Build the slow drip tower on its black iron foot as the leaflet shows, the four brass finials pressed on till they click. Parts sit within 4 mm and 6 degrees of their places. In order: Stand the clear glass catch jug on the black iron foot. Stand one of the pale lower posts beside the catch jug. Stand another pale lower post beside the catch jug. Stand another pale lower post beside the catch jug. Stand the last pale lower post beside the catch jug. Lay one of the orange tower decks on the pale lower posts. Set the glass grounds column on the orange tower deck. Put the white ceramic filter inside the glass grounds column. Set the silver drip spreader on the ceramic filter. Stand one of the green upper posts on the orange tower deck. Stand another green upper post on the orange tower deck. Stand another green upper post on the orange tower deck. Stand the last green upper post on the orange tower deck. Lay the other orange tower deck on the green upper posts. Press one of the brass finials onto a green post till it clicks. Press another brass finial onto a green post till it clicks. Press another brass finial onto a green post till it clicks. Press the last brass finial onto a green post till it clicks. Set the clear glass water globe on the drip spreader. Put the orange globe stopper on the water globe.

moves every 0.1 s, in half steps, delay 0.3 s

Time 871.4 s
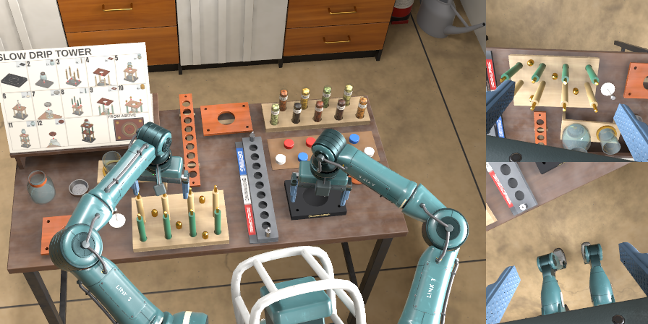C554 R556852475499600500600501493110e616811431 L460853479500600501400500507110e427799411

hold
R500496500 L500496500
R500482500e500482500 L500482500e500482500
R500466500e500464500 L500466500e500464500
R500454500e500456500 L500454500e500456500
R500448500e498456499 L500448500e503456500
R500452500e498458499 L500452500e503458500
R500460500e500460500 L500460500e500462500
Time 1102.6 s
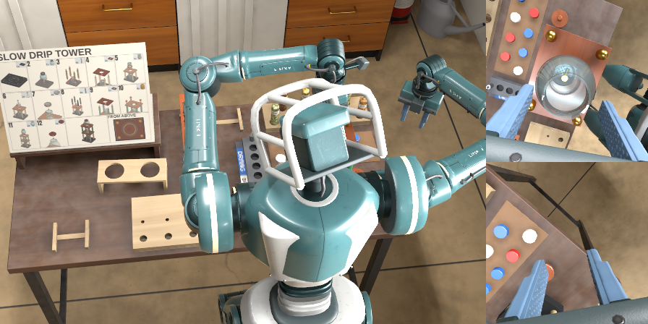C554 R632881560499600498589500454044e671815497 L565829525514599504523501403072e484792518

R431556458493492502500 L390504482
R431556458492492504500 L393506482499500502500
R432554461492492504500 L393508482
R438550463495492504500e469510537 L393510482e406522452
R447542467495494504500 L395512483
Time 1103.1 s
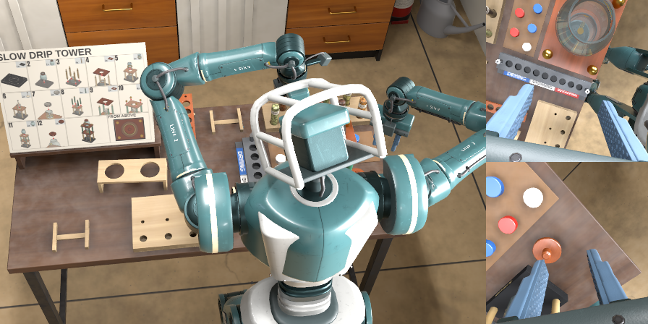C554 R611898549497599491593499462044e665819506 L537825521514599504523501403072e457794512

R462530477496496502500 L400512482
R477518488 L412512487
R489508494 L437508490
R498502499499500502500 L462504494
L482502497
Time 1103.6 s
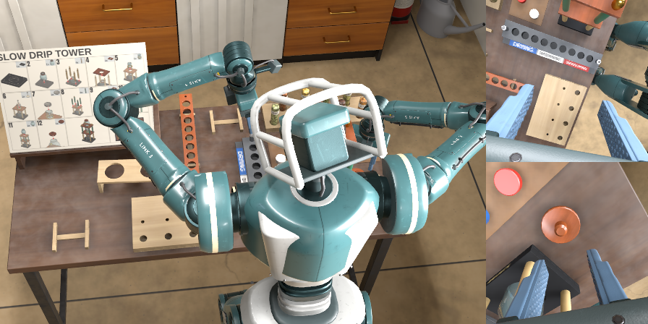C554 R598908542496599486594500467044e659822514 L511828518514599504523501403072e437800500

L496502499
hold
hold
R502508504
R504520508
R506538515
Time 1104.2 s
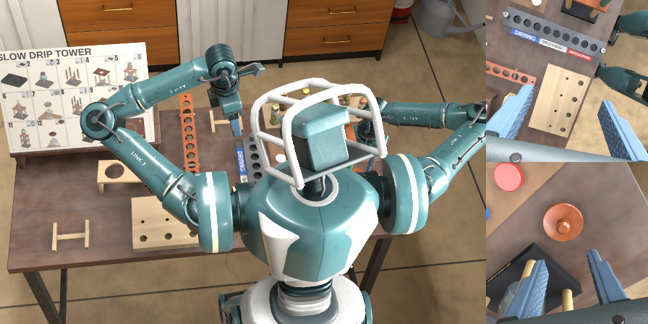C554 R598908542495599486594500467044e659822514 L504829516514599503523500403072e430804494

R506550519
R505548514
R502540507
R500532503
R502524501
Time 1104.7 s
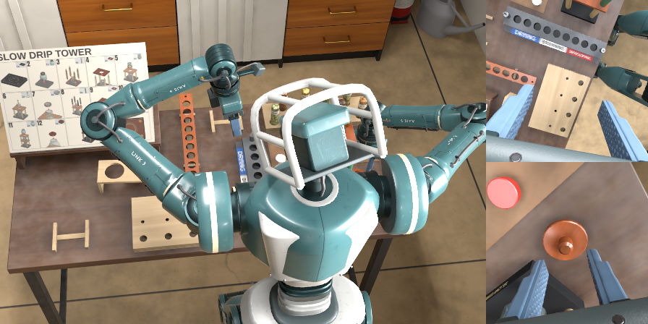C554 R599919545495599485594500467044e656827517 L504829517514599503523500403072e430804494

R500512500
R500504500
hold
hold
R500500500500500500460
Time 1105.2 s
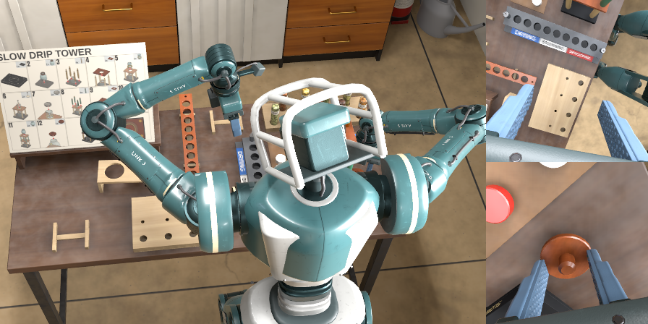C554 R599924546495599486594500467044e654830518 L504829516514599503523500403072e430804494

R500500500500500500460
R500500500500500500460
R500500500500500500465
hold
hold
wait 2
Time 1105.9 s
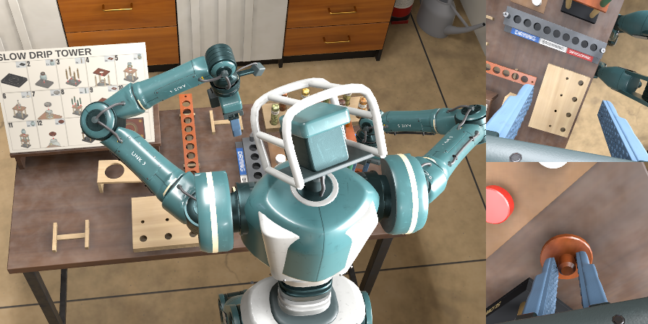C554 R599924546495599486594500467017e654830518 L504829517514599503523500403072e430804494

R500494500
R500482500
R499460502
R500434500e516464489
R500414500
R500404500
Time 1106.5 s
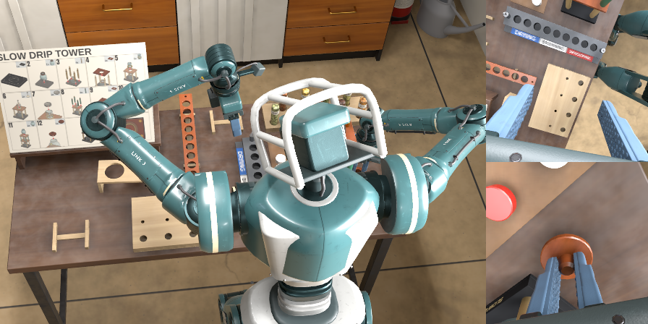C554 R599920546495599486594500467016e656828517 L504829517514599503523500403072e430804494

R500398500
R500396500
R499396502
R499398502e508462486
R500398503e503460490
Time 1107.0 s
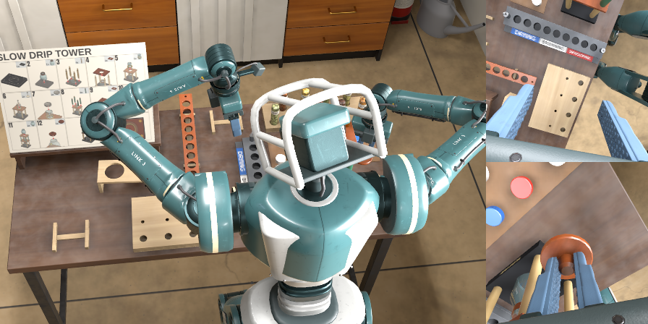C554 R599896546495599486594500467016e660819513 L504829517514599503523500403072e430804494

R502398501e503466490
R500398500e499466492
R499398502
R499396502
R499396502
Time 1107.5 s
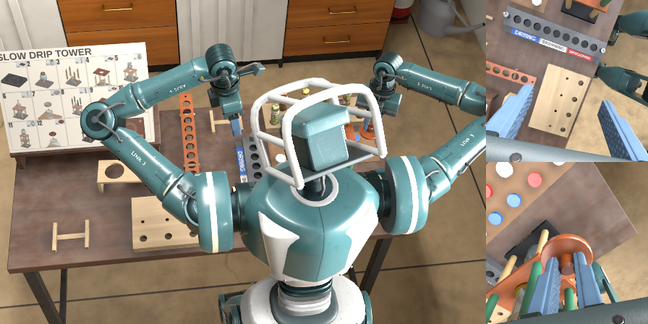C554 R599864546494599486594501467016e662807508 L504829516514599503523500403072e430804494

R491400496501500498500
R475406486e476454505
R455420473
R436442459
R422466451
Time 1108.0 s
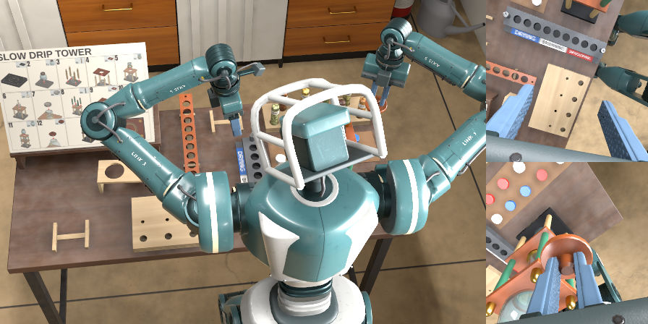C554 R598838545495599486594500467016e660800508 L504829517514599503523500403072e430804494

R415482446e456462519
R417492447e454464518
R423494449e452468517
R439496461
R459498474
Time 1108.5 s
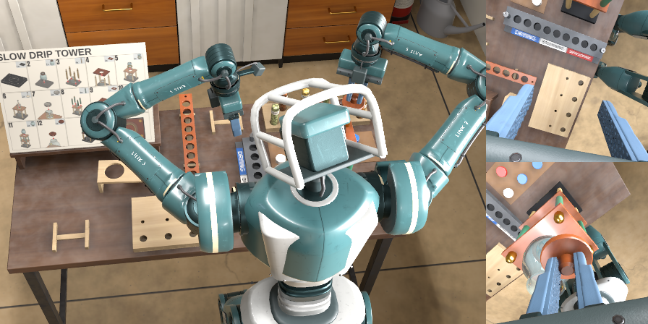C554 R578826533496599487594500467016e649788512 L504828517514599503523500403072e430804494

R480498487
R494500495
R498500499
hold
hold
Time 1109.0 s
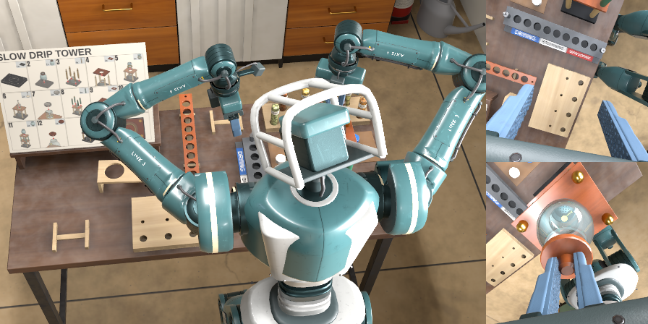C554 R565825525495599486594500467016e640783516 L504829516514599503523500403072e430804494

R502504501
R503508502
hold
hold
hold
R498504499
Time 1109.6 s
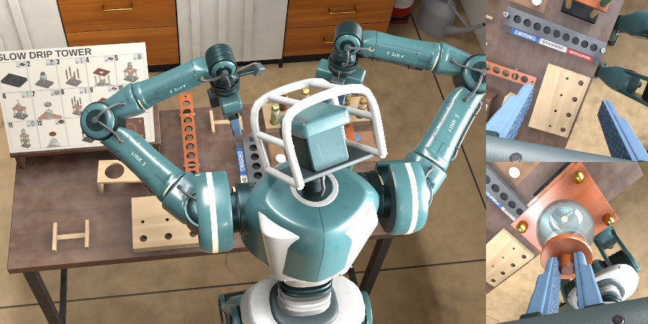C554 R566826525495599486594500467016e641783516 L504829517514599503523500403072e430804494

R498508499
R498510499
R500512500
R500512500
R500510500
R500506500
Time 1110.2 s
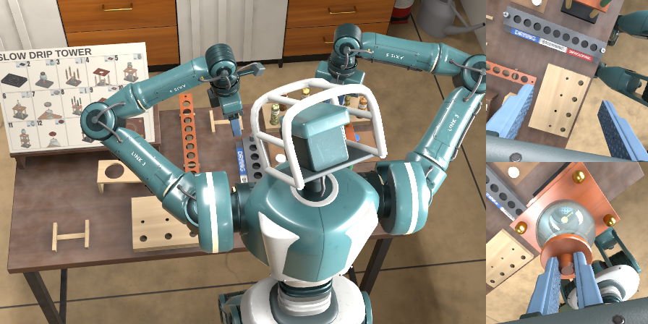C554 R565828525495599486594500467016e641784516 L504829516514599503523500403072e430804494

hold
hold
R500500500499500502517
hold
R500500500500500500500
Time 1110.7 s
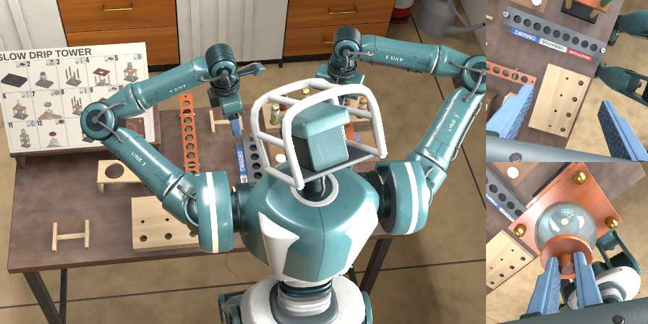C554 R565830525495599486594500467016e641785517 L504829517514599503523500403072e430804494

hold
hold
hold
R500488500
R503474500
R515458506e506484485
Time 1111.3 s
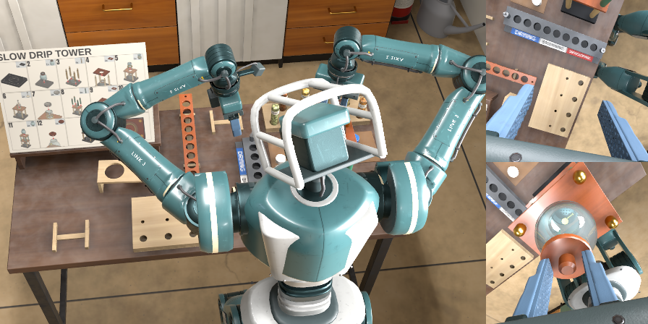C554 R565830525494599486594501467033e641785517 L504829517514599503523500403072e430804494

R532448514500500500540
R559456522500500500540
R581472529500500500540
R593484533500500500540
R595492534500500500540e550528470
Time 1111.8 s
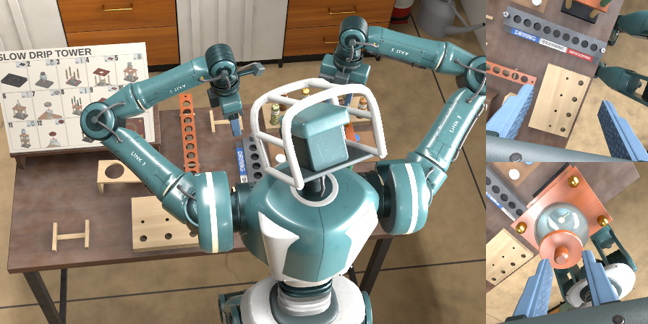C554 R569821526494599486594501467038e643782514 L504828516514599503523500403072e430804494

R587496531498500499540e542522471
R575498527500500497536
R553498520
R532498511e512502487
R514500505
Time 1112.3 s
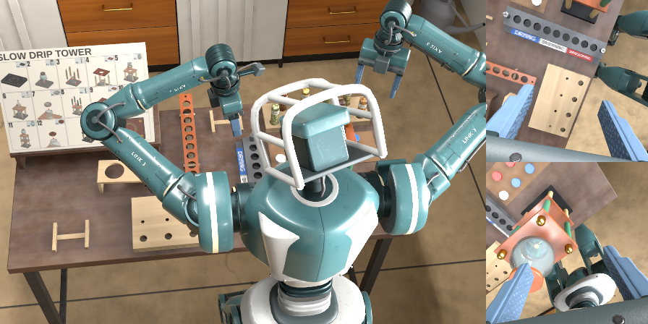C554 R596816535494599485594501467087e658791505 L504828516514599503523500403072e430804494

R503500502
hold
R500500500
hold
hold
